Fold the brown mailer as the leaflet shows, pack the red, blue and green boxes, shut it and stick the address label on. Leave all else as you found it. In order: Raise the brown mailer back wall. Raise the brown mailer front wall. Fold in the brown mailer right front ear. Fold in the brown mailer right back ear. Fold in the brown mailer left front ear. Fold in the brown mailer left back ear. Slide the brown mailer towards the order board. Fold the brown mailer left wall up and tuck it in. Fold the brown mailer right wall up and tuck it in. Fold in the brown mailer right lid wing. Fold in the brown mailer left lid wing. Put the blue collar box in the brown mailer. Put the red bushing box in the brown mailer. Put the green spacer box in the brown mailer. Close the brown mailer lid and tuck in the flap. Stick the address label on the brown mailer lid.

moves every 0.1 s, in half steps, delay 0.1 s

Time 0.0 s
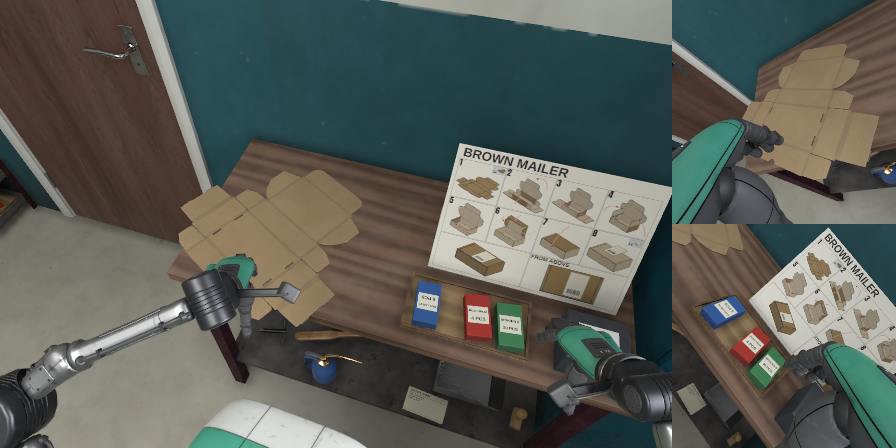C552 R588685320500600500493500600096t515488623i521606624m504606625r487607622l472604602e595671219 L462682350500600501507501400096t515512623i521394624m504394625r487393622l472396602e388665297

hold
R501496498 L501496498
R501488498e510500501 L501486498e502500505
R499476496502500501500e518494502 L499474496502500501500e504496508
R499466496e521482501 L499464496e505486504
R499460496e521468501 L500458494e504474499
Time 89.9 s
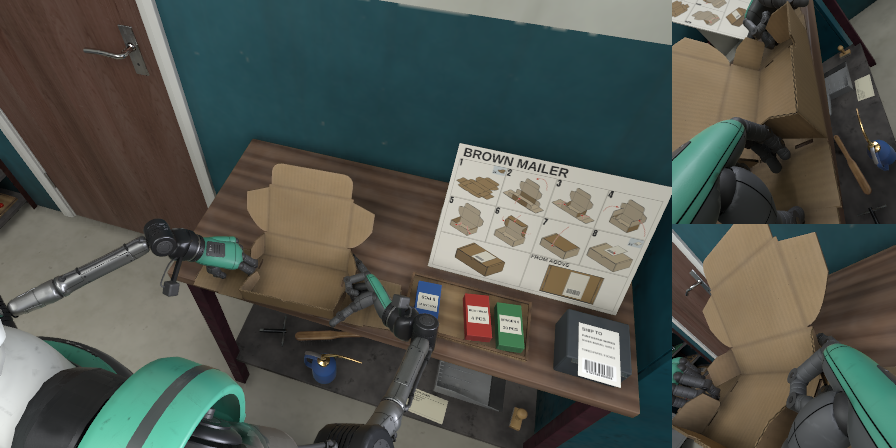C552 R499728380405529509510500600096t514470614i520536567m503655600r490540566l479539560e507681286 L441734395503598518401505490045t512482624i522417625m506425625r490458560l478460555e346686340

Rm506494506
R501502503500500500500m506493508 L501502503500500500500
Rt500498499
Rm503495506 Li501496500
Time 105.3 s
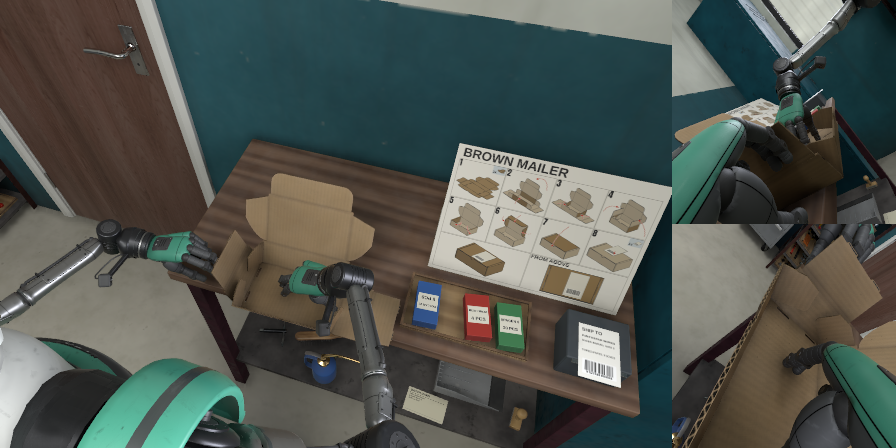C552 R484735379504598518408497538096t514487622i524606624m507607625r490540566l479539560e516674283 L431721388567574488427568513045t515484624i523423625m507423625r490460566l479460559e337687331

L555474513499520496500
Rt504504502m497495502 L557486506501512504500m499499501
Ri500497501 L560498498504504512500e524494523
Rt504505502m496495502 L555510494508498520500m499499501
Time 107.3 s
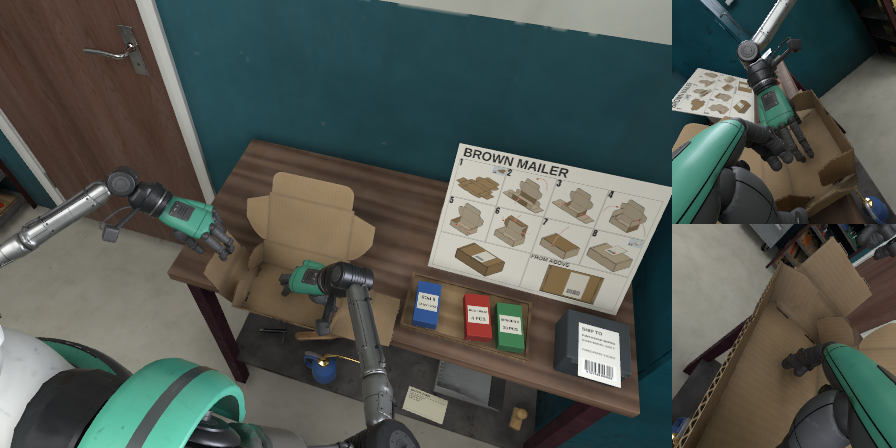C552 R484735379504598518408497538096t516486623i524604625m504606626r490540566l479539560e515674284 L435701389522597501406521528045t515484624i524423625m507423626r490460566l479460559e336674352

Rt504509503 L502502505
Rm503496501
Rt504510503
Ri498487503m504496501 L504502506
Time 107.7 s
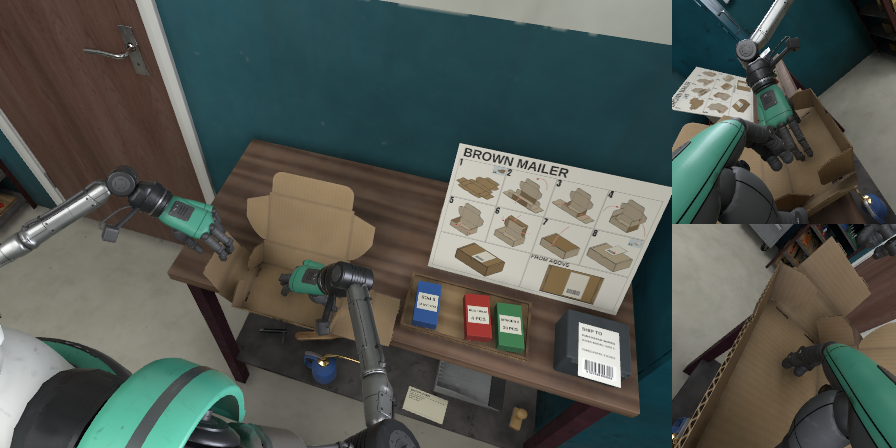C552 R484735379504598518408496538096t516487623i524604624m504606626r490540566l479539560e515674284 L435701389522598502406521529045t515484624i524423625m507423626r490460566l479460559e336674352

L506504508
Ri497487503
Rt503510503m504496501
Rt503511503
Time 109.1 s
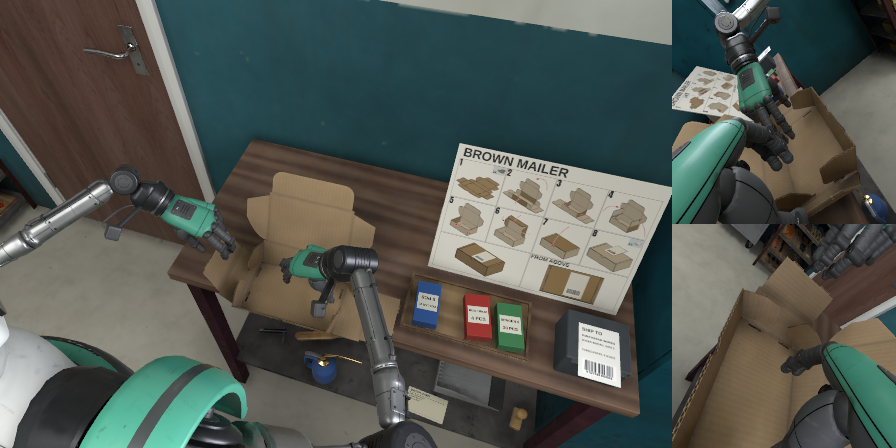C552 R485717377501600510414496551096t516492624i523601626m507605626r490540566l479539560e520670282 L436702390522598501406521529045t515484624i524423625m507423626r490460566l479460559e336674352

R519482490484534520500
R519488488487534519500i500501500 L504502499
R520492486487532519500 L523504495502496505500
R521492488487532519500 L544506490505490510500
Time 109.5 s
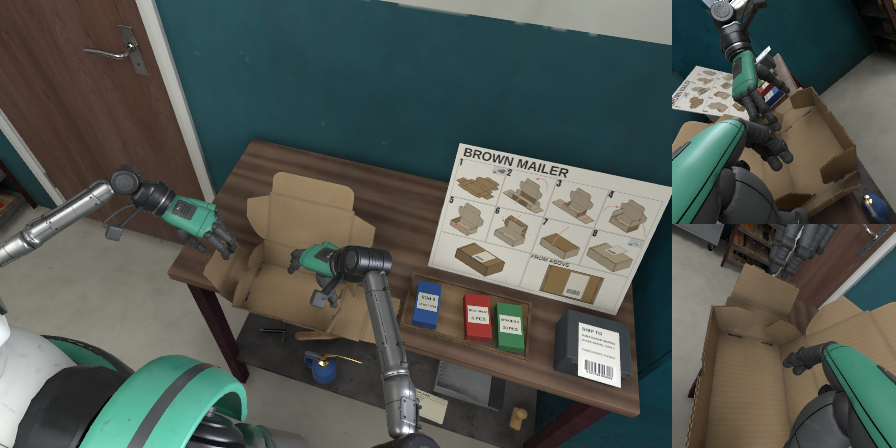C552 R488713375489599501429491570096t516488623i524606624m506606625r490540566l479539560e522668278 L436702390522598501406520528045t515484624i524423625m507423626r490460566l479460559e336674352

R521494488487532519500 L560508487507486515500
R521494488487532519500 L562510488509486516500
R521494488486532521500 L562508488510486514500
R522496487486532521500 L562510488510486514500
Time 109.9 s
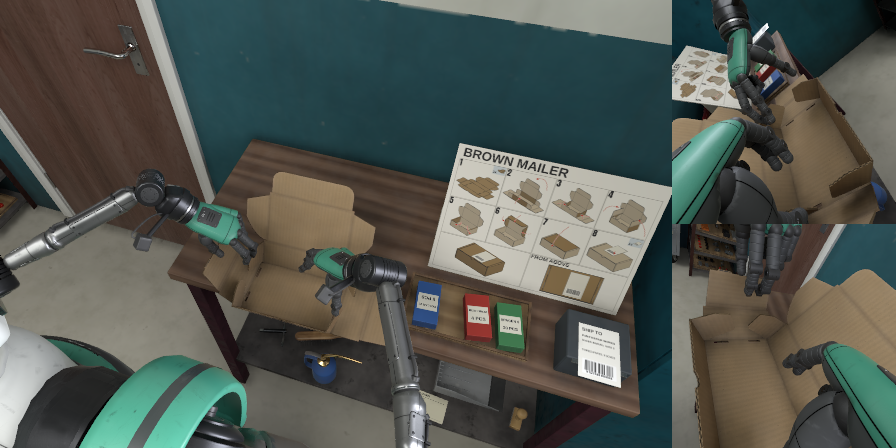C552 R492711372475597496448490585096t516488622i524606624m506606625r490540566l479539560e523667273 L447704388511599508403509521045t515484624i524423625m507423626r490460566l479460559e344675355

R522498487487530523500 L570526483509482510500
R522500487489530524500 L578546479509480505500
R524502487491530526500 L575560480508480503500
R524502487492528527500 L567566486508482503500
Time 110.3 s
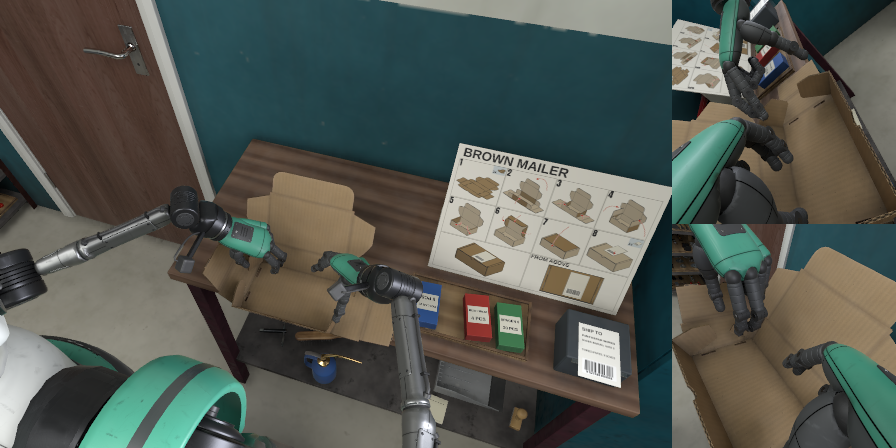C552 R495711370458591495469491595096t515488622i524606624m506606625r490540566l479539560e524666267 L462710385503599514400502508045t515484624i524423625m507423626r490460566l479460559e357677356

R523504489494526528500 L545570493
R523506489494526530500 L523574502503496499500
R521506488494526530500 L506574508
R521506488496526530500 L501568509
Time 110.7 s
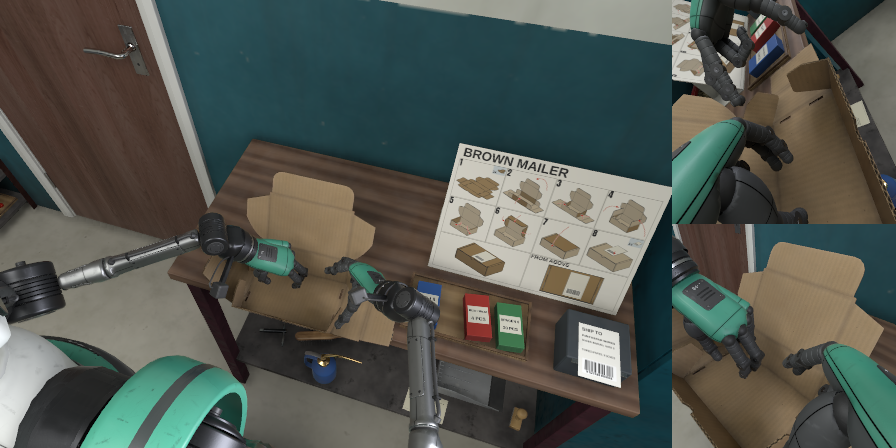C552 R500711368440580501490491599096t515488622i524606624m506606625r490540566l479539560e523666262 L470725384501599517400501502045t515484624i524423625m507423626r490460566l479460559e366680352

R522506487496526530500 L500554506
R522508487497524531500 L501538503
R519512488499524532500e482514479 L500528500
R514516490501522532500 L498530499
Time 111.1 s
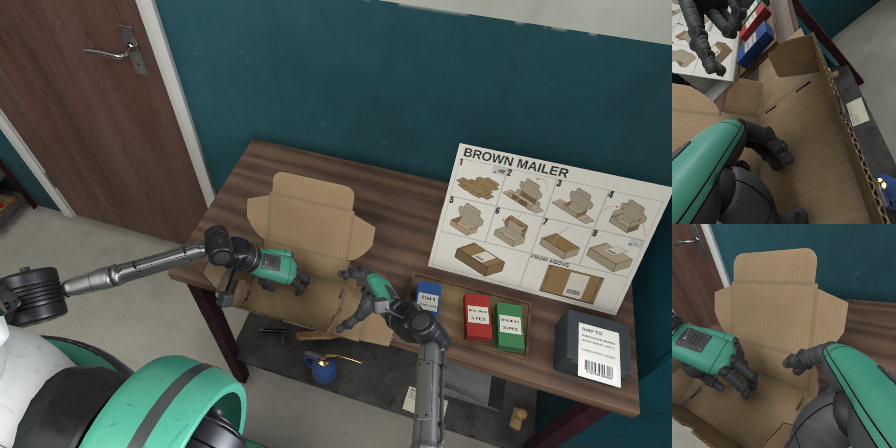C552 R504712365425566512509493599096t515488622i524606624m506606625r490540566l479539560e520668256 L471733385503598517400502502045t515484624i524425625m507423626r490460566l479460559e367681350

R513518492502520535500 L496532501i500496501
R511520493504520536500
R513522494504520536500 Lt502498501i501494501
R510522495503518533500 Li502493502
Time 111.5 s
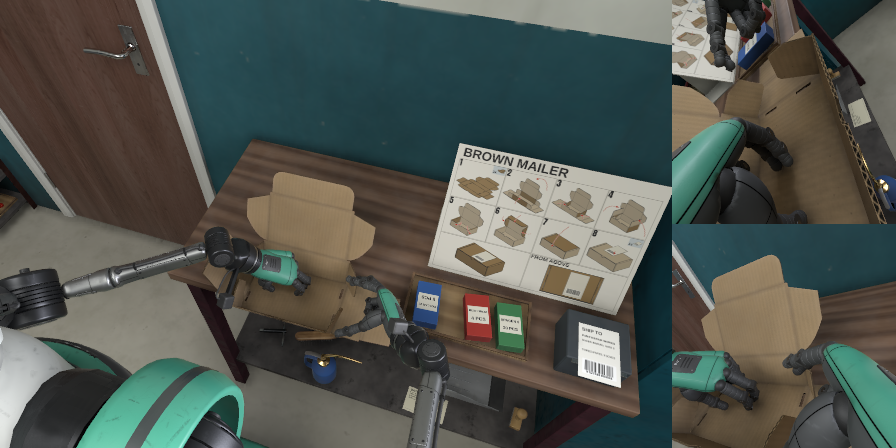C552 R505714363415546525526495597096t515488622i524606624m506606625r490540566l479539560e514674253 L471733385503598518400503502045t514486624i523427624m507423626r490460566l479460559e368681349

R507516498503512522500 Lt503497501i502492502
Li502491502
Lt503497500i502490501
Lt503497501i502490501
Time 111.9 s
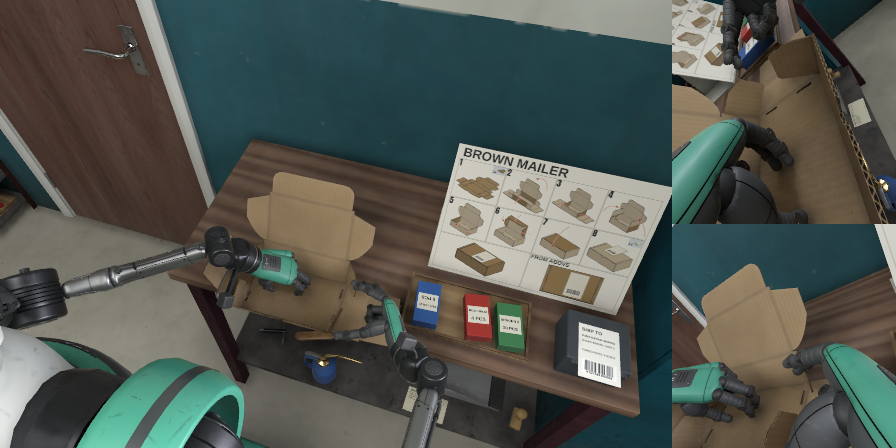C552 R506716363412534532533497594096t515488622i524606624m506606625r490540566l479539560e508678252 L471733385503598518400503502045t514485624i523427625m507423626r490460566l479460559e368681349

Li502489501
Lt503497501i502489501
R504502506 Lt503497500i502488501
R506504508 L494532500499500502500
Li502487501
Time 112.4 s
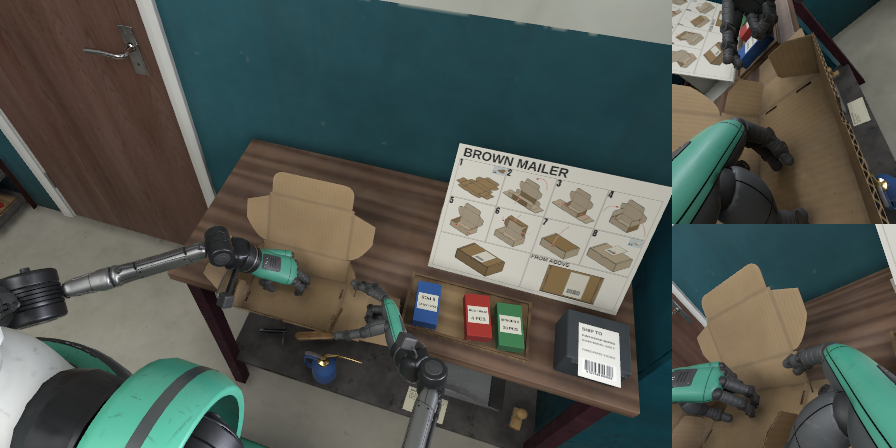C552 R506716363412534532533497594096t515488622i524606624m506606625r490540566l479539560e509678253 L471733385502598518400502502044t515484625i524426625m507423626r490460566l479460559e368681350

hold
Li501487501
Lt503498500
Li502486501
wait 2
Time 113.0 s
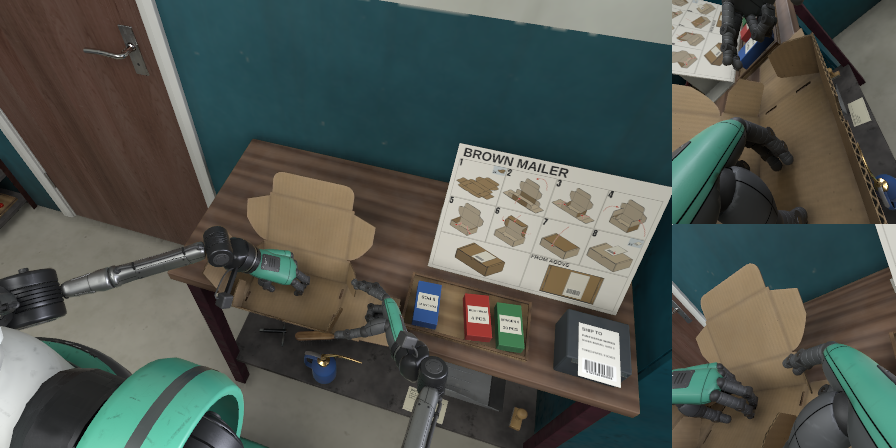C552 R506716363412534532533497594096t515488622i524606624m506606625r490540566l479539560e509678253 L470733385503598518400503502044t515483624i524425625m507423626r490460566l479460559e367681349

Rt500503502i497498501m498505500 Lt503499500i502485501
Rt499493498i498499500m498514496 Li502485500
Rt498484493i499487503m498514495
Rt498483492i502486503m500514495 L498532499
Rt499488494i503485503m500514494 Li502486500
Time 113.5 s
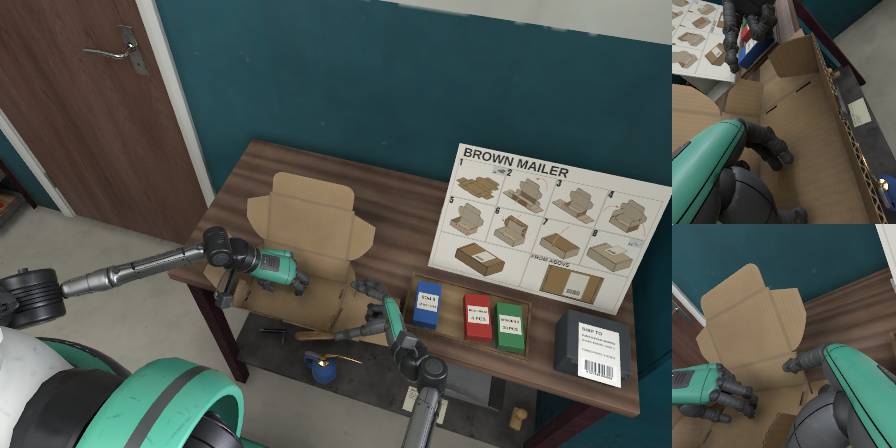C552 R506716363412534532533497594096t514481620i521598627m504619622r490540566l479539560e509678253 L470733385503598518400503502045t515483624i524423625m507423626r490460566l479460559e367681349

Ri502485501m500514493
Ri501485500m500513492 Lt504500501
Rt499494496i500485499m500510493
Ri499485498m500507496 Li501489501
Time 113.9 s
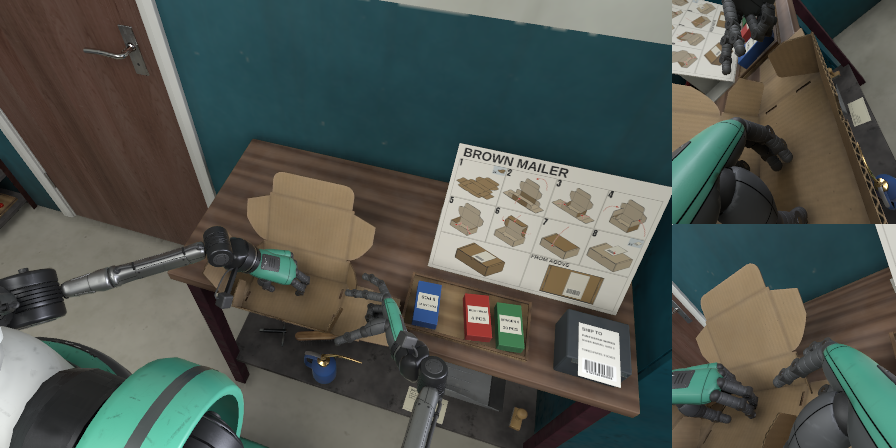C552 R506716363412534532533497594096t514476618i524575629m504636614r490540566l479539560e509678253 L470733385503598518400503502046t515483624i524420625m507423626r490460566l479460559e367681349

Ri498486497m500505497 Li501493501
Ri498486496m500504498 Lt504499500i501493501
Ri498486496m500504498 Li501494501
R503502503i499495498 Li501495501
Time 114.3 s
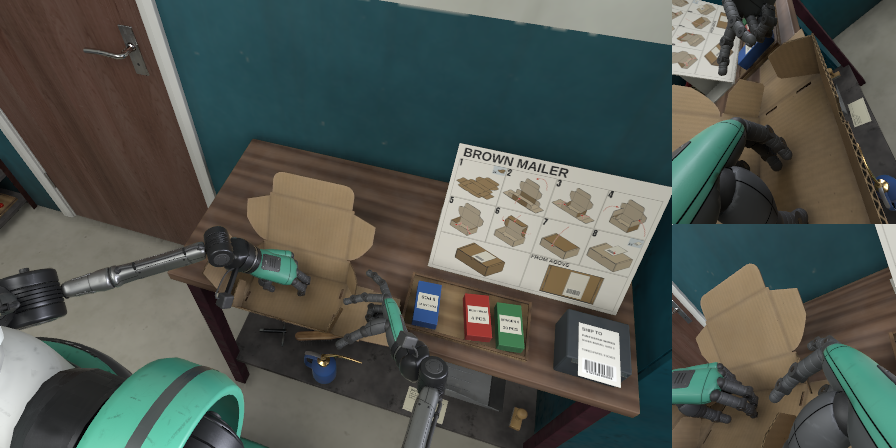C552 R507716363412534532533497594096t513469614i522556626m504645609r490540566l479539560e509678253 L471733385503598518400503502048t514484625i524418626m507423626r490460566l479460559e367681349

Ri499496497m500504497
Ri499496497m500505496 Lt505498500i501496500
Ri499493496m500504496 Li501496500
Ri499493496m500503497 Lt505497500i501497500
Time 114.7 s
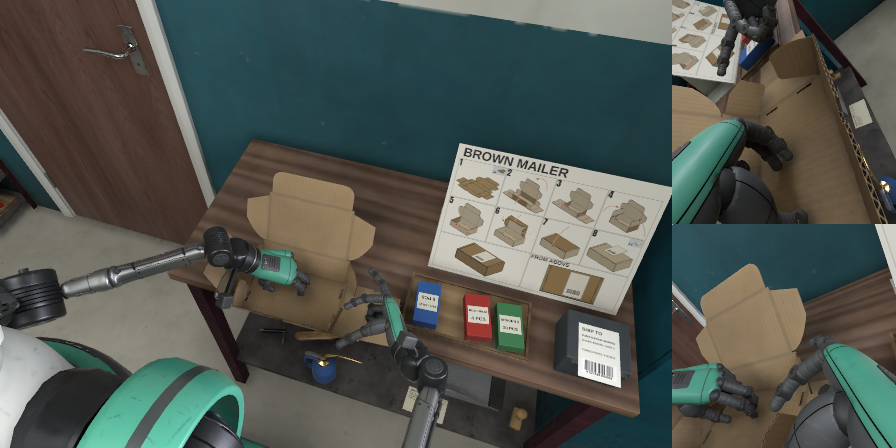C552 R507716363412534532533497594096t513469614i521548622m504650605r490540566l479539560e509678253 L471733385504598518400504502049t514485624i524419626m507423626r490460566l479460559e367681349

Ri500495496 Li500498500
Ri500497497 Li500499500
Ri500497497 Lt505496501
Ri500497497 Li500501501
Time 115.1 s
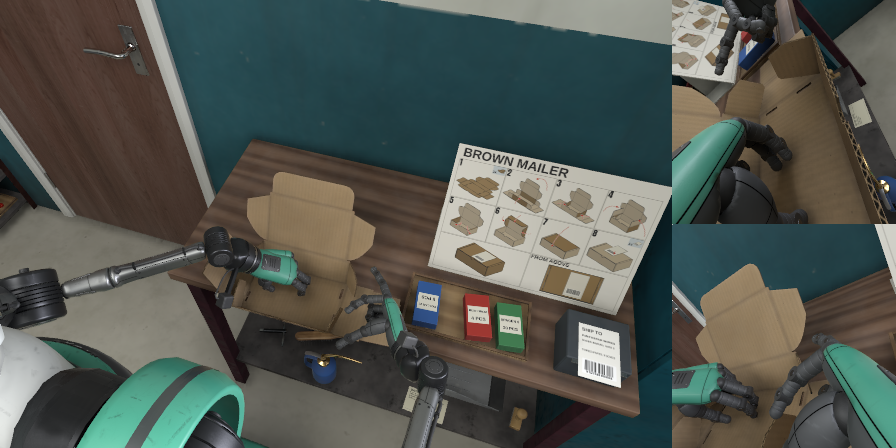C552 R507716363412534532533497594096t513469614i520540617m504653602r490540566l479539560e509678253 L471733385504598518400503502049t514485624i524419625m507423626r490460566l479460559e367681349

Ri500497496
Ri500498497 Lt506495500i500502500
Ri500498497
Ri500498496 Li500502500
Ri500500498 Lt506494500i500503500
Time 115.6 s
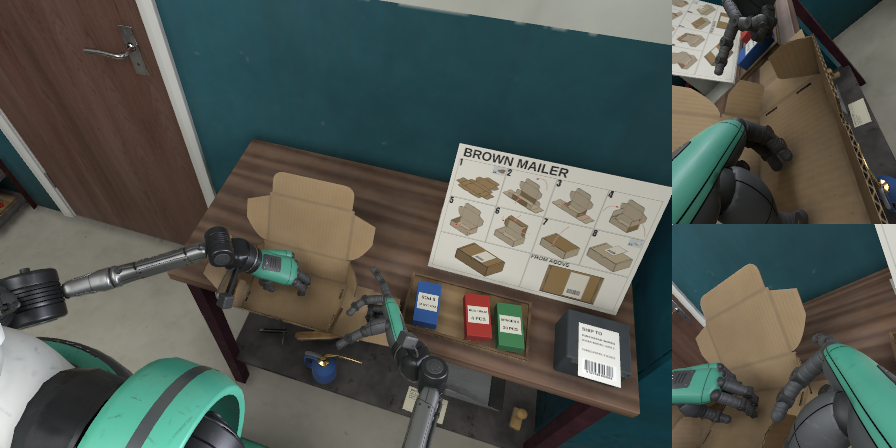C552 R507716363412534532533497594096t513469614i520536611m504653602r490540566l479539560e509678253 L471733385503598518400503502049t514485625i524419625m507423626r490460566l479460559e368681349

Ri499498496 Li500504500
Ri499497496
Ri499497495 Lt507493500i500505501
Ri500498496 Li500506501
Ri500499496 Li500506500
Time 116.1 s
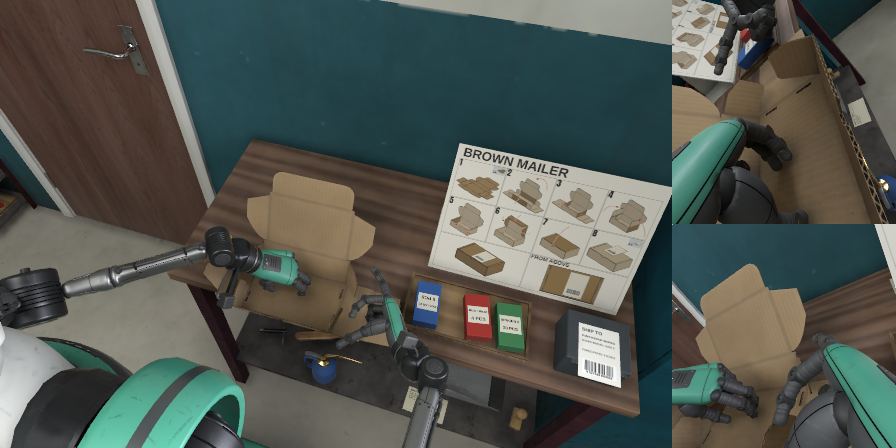C552 R507716363412534532533497594096t513469614i519532605m504653602r490540566l479539560e509678253 L471733385503598518400503502049t514486625i524420625m507423626r490460566l479460559e368681349

Ri500499496 Lt507491499i500506499
Ri500499496 Li500507499
Ri500499496 Lt507491499
Ri500499496 Li500508500
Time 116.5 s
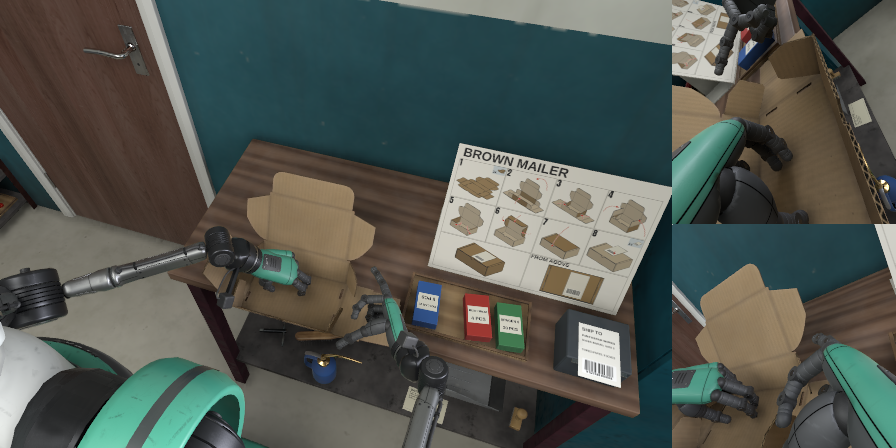C552 R507716363412534532533497594096t513469614i519530599m504653602r490540566l479539560e509678253 L471733385503598518400503502049t515486624i524420625m507423626r490460566l479460559e368681349

Ri500499496 Lt507490500i500509500
Ri500500496 Lt507489499
Ri500500496
R499504502499500502500i500500496 Lt507489499i499510499
R486520503502498507500i500500496 Lt506489499i499510499
R471536504502494513500i500500496 Li499510499
